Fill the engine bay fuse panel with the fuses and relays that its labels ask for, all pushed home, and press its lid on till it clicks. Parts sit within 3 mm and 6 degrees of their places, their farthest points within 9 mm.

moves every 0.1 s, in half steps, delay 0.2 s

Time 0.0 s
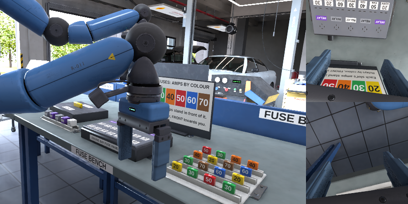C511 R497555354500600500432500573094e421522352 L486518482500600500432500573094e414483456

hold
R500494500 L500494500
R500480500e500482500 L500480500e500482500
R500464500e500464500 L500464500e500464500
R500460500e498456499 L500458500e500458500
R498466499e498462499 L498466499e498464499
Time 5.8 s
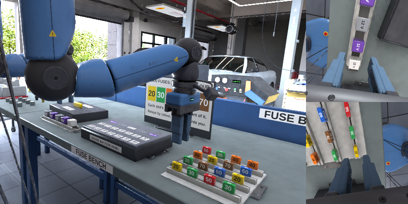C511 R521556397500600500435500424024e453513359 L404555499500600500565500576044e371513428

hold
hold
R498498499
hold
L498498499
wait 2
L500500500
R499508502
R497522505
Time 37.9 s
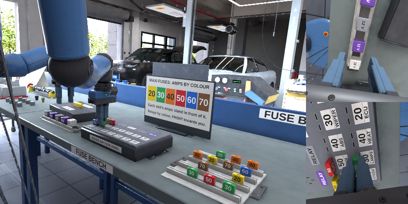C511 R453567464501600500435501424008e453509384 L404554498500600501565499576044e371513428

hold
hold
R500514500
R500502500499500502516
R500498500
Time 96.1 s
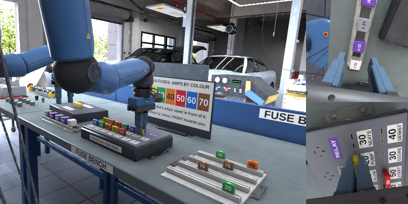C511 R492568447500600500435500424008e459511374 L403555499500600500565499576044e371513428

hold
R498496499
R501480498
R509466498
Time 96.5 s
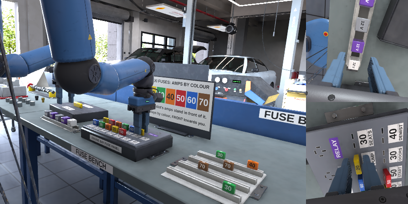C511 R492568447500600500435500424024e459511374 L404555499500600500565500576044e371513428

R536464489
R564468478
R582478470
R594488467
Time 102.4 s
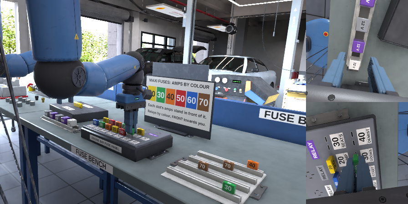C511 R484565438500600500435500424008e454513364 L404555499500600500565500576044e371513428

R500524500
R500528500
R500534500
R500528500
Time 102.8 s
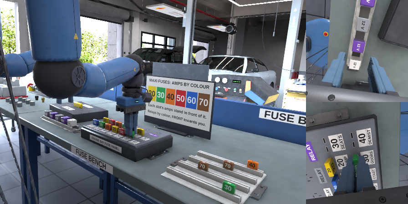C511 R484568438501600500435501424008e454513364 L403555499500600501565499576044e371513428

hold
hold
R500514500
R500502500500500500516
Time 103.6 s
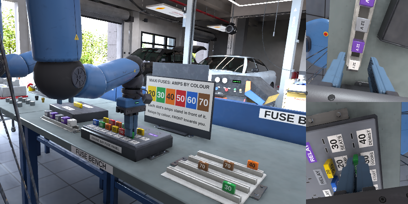C511 R484568438500600500435500424013e454513363 L404555499500600500565500576044e371513428

hold
R500496500
R502480501
R508464494
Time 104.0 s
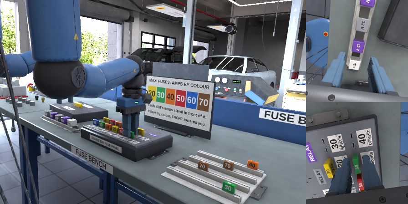C511 R484567438500600500435500424024e454513363 L404555499500600500565500576044e371513428

R531462469
R557470443
R573480428
R578490423
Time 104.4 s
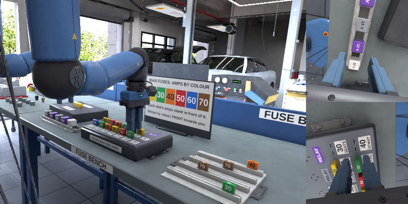C511 R490560432500600500435500424024e454513361 L404555499500600500565500576044e371513428

R581496422
R581500420
R581500420
R581500420
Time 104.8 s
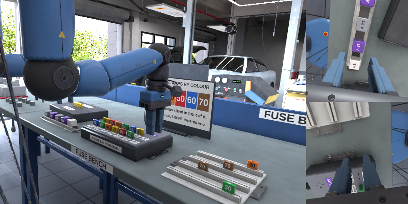C511 R508558415500600501435500424024e452513358 L404555499500600500565500576044e371513428

R583500422
R583502422
R583502421
R583504421
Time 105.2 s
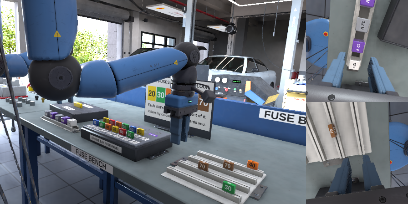C511 R525558397500600501435500424024e456513360 L404555499500600500565500576044e371513428

R583510422
R578518423
R564532438
R547546455
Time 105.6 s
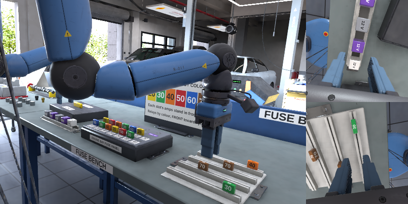C511 R543561380500600501435500424024e466512362 L404555499500600500565500576044e371513428

R525544476
R508530494
R500516500
hold
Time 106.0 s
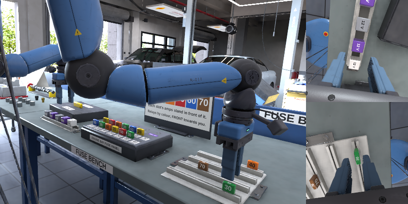C511 R549569374500600500435500424024e470511362 L404555499500600500565500576044e371513428

hold
hold
R500514500
R500528500
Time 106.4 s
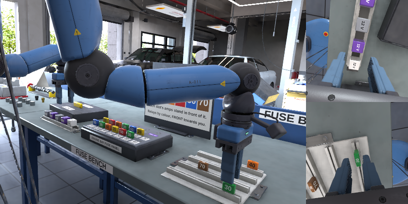C511 R549570374500600500435500424024e470511362 L404555499500600500565500576044e371513428

R500526500
R500516500500500500476
R500508500
R500506500
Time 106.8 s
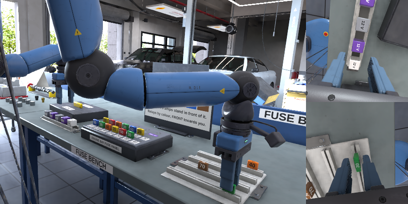C511 R549575374500600500435500424024e470511362 L404555499500600500565500576044e371513428

hold
hold
hold
hold
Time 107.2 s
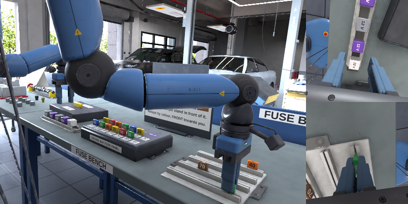C511 R549576374500600500435500424008e471511362 L404555499500600500565500576044e371513428

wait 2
R500482500
R498460501
R487438517
R472426534
R456436557
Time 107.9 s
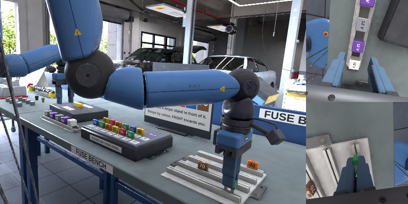C511 R549570375501600500435500424008e469511362 L404555499500600500565500576044e371513428

R443454574
R437472583
R436486586
R436496586
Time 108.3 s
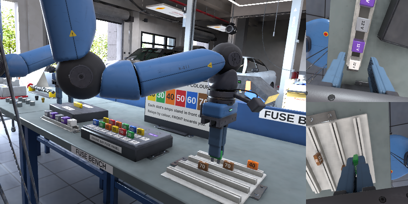C511 R539557388501600500435500424008e463512363 L404555499500600500565500576044e371513428

R433498588
R433502588
R433502588
R433502588
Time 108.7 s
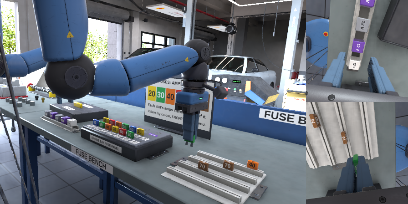C511 R525556407501600500435500424008e459513364 L404555499500600500565500576044e371513428

R433500588
R435502588
R436508585
R445518574
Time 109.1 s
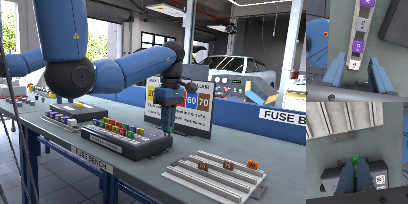C511 R510556426501600500435500424008e459512367 L404555499500600500565500576044e371513428

R456528557
R475528533
R491524510
R500516500
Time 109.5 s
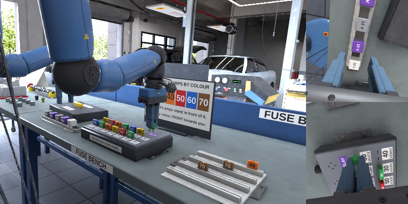C511 R500560440500600500435500424008e460512372 L404555499500600500565500576044e371513428

hold
hold
hold
R498504499
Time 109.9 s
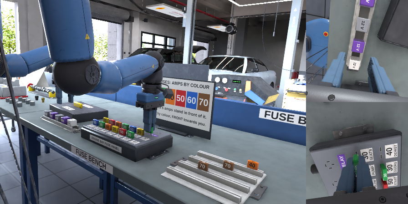C511 R500563441500600500435500424008e460512372 L404555499500600500565500576044e371513428

R498510499
R498514499
R500516500
R500518500
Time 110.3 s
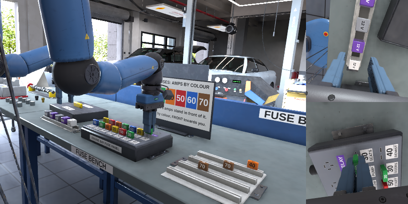C511 R499565441500600500435500424008e460512372 L404555499500600500565500576044e371513428

R500522500
R500526500
R500528500
R500526500
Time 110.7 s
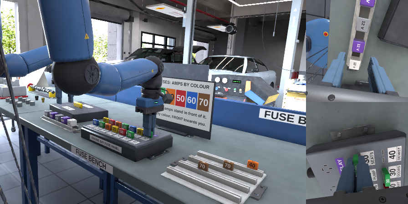C511 R499568441500600500435500424008e460512372 L404555499500600501565499576044e371513428

hold
hold
R500512500
R500502500498498499516
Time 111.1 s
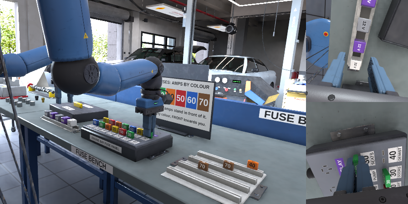C511 R499568441500600500435500424008e460512372 L403555498500600501565499576044e371513428

R500498500
R498498499500500500500
hold
R499494498
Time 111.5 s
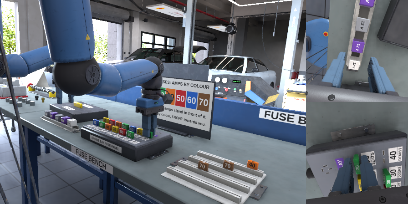C511 R499568441500600499436500423024e460512372 L404555499500600500565500576044e371513428

R502480499
R509466496
R537462487
R565468474
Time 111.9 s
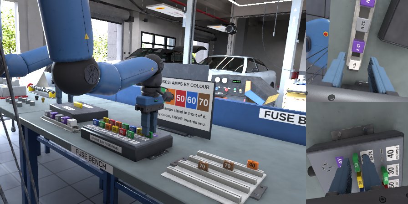C511 R500564440500600500436500423024e460512372 L404555499500600500565500576044e371513428

R586478465
R596488459
R598496458
R598498458
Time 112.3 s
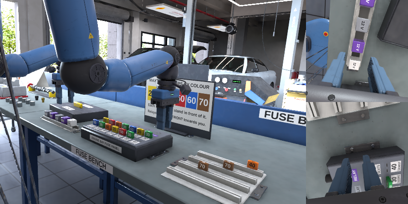C511 R517559433500600500436500424024e465511374 L404555499500600500565500576044e371513428

R598498458
R598500460
R598500460
R598500458
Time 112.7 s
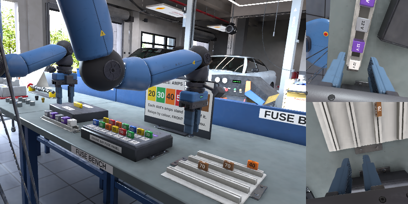C511 R539558424500600500436500424024e476508376 L404555499500600500565500576044e371513428

R598500458
R596502457
R596510459
R591520462
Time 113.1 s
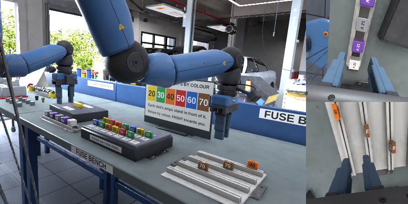C511 R560559415500600500436500423024e490503378 L404555499500600500565500576044e371513428

R572534469
R549544480
R523538492
R505526497
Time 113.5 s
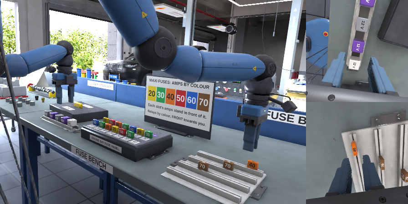C511 R577566408500600500436500424024e503495379 L404555499500600500565500576044e371513428

R498514499
hold
hold
hold
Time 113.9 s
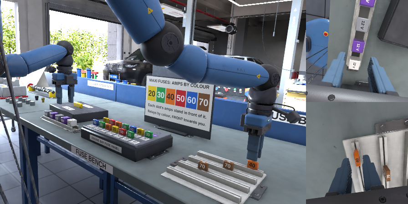C511 R577570407500600500436500424024e504494379 L404555499500600500565500576044e371513428

R502514501
R502528501
R501526498
R501518498500500500476
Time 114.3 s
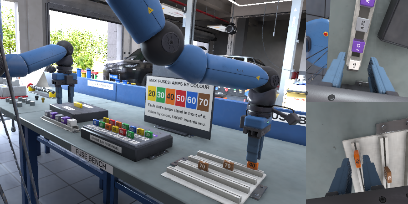C511 R578573407500600500436500424024e505493379 L404555499500600500565500576044e371513428

R500510500
hold
hold
R500500500
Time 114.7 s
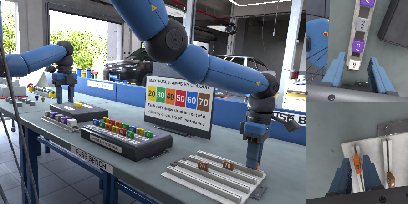C511 R578575407500600500436500424013e507492380 L404555499500600500565500576044e371513428

hold
R500500500
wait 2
R500484500
R498464501
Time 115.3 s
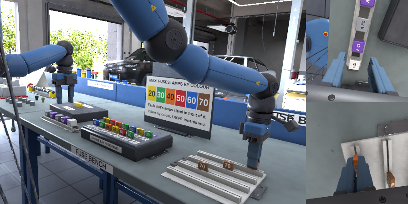C511 R578575407500600500436500424008e507492380 L404555499500600500565500576044e371513428

R484442504
R463428509
R438434517
R415452523
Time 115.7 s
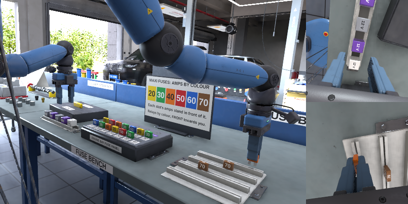C511 R575566408501600500436500424008e500497378 L404555499500600500565500576044e371513428

R404470526
R400484527
R399494529
R399498529
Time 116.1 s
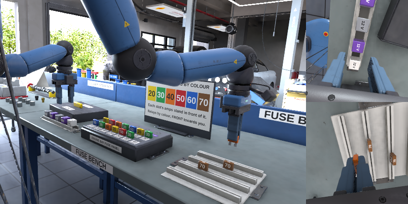C511 R557556413501600500436500423008e484506376 L404555499500600500565500576044e371513428

R398500527
R398502527
R400502527
R400502527
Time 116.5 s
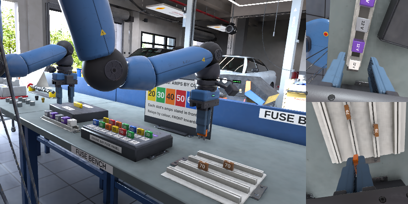C511 R535556419501600500436500424008e469510372 L404555499500600500565500576044e371513428

R400502527
R400502527
R402502528
R406508527
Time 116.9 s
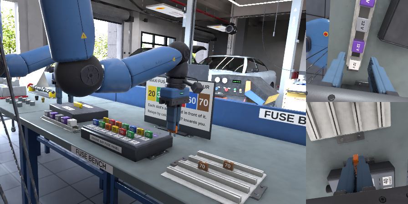C511 R513556425501600499436500424008e459512366 L404555499500600500565500576044e371513428

R420518522
R440526517
R466528510
R489524503
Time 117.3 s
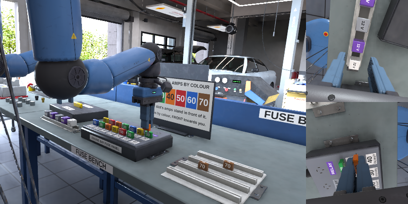C511 R494559430501600499436500423008e454513362 L404555499500600500565500576044e371513428

R499514502
hold
hold
hold
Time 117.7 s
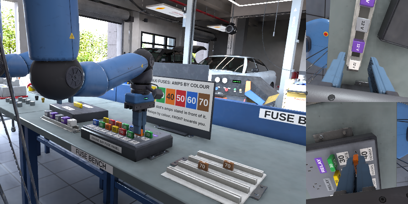C511 R491563431500600500436500424008e454513361 L404555499500600500565500576044e371513428

R500504500
R501510498
R501514498
R500514500
R500518500
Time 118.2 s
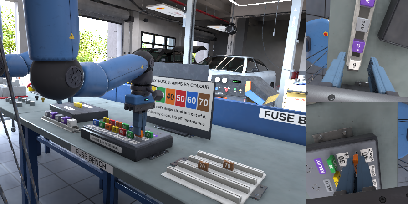C511 R491564431500600500436500424008e454513361 L404555499500600500565500576044e371513428

R500524500
R500526500
R500530500
R500528500
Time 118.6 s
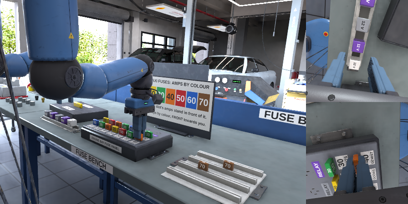C511 R491567431501600500435500424008e454513361 L404555499500600500565499576044e371513428

hold
hold
R500514500 L502514507
R500500500500500500516 L498530508
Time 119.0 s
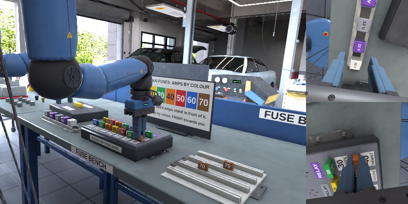C511 R491568431501600500435501424008e454513361 L403555498500600501565499576044e371513428

R500498500 L498544506
R500496500 L499552502
R500480500 L499542498500500500500
R503466495 L499526498
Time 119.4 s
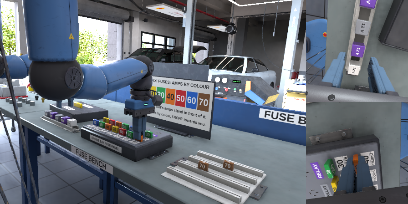C511 R491568431500600500435500424008e454513361 L403562500500600500565500576044e371513427

R524462479
R547468463 L500504500
R565478449 L500500500
R574490439
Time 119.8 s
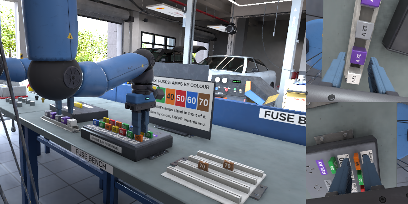C511 R495561428501600500435501424024e453513360 L403567500500600500565500576044e371513427

R575496435
R575498437
R572500440
R569500444
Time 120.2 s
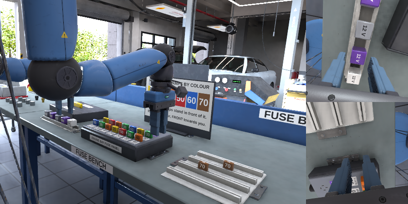C511 R511558415500600501435501424024e454513360 L403567500500600500565500576044e371513426

R555498455
R540496465
R522490481
R507484496
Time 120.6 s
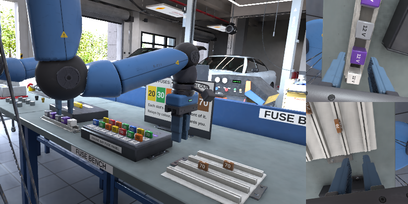C511 R524558404500600501435501424024e458513362 L403567500500600500565500576044e371513426

R500488500
hold
hold
hold
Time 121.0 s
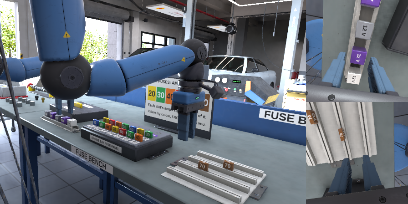C511 R526556403501600500435501424024e458513362 L403567500500600500565500576044e371513426

L504518501
L505534503
L501532502
L499522502500500500460
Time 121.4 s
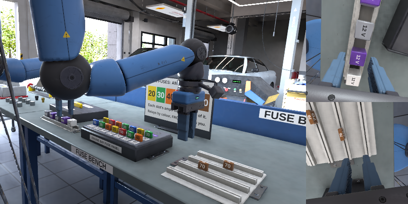C511 R526556403501600500435501424024e458513362 L404571500500600500565500576044e371513427

L500512500500500500460
L500506500500500500460
hold
L500500500500500500469
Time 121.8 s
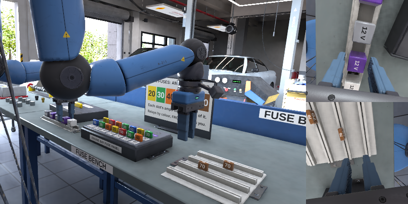C511 R526556403501600500435501424024e458513362 L404575500500600500565500576031e371513427

hold
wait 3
L500482500
L502462499
L515440491
